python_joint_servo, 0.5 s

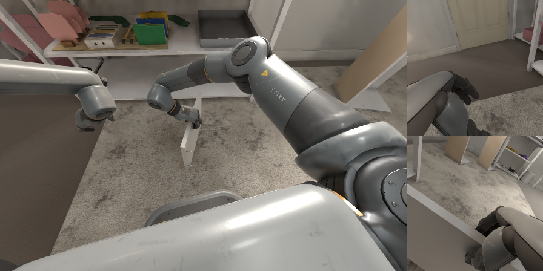R joints 92 18 -112 57 -84 92 -12, 555 -70 301, 15 -6 -99, -34 -94 0, 12, tips 17 33 123, 25 62 125, 6 61 125, -14 59 121. L joints 110 64 -127 104 -113 72 -18, 573 294 401, 42 -2 -91, -5 -100 0, 60, tips 17 -8 124, 27 -85 125, 6 -85 125, -16 -85 121. Torso joints 112. Base. Head -14 57. Camera 119 -17 858, 52 -13 -84, -25 -97 0
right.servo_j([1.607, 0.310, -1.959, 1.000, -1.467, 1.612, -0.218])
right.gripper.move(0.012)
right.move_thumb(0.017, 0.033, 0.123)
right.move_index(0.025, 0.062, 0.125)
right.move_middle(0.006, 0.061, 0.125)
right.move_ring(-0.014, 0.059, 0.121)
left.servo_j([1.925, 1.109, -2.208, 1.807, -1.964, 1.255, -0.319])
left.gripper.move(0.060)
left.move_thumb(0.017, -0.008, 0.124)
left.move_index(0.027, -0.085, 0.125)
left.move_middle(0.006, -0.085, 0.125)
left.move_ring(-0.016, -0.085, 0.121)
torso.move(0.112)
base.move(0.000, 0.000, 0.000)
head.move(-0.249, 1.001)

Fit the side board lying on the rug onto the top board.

right.servo_j([1.708, 0.437, -1.979, 1.219, -1.419, 1.615, -0.153])
right.gripper.move(0.000)
right.move_thumb(0.022, 0.068, 0.107)
right.move_index(0.024, 0.043, 0.117)
right.move_middle(0.006, 0.051, 0.120)
right.move_ring(-0.013, 0.053, 0.119)
left.servo_j([1.933, 1.109, -2.215, 1.810, -1.961, 1.253, -0.318])
left.move_index(0.027, -0.084, 0.125)
torso.move(0.111)
head.move(-0.252, 1.001)
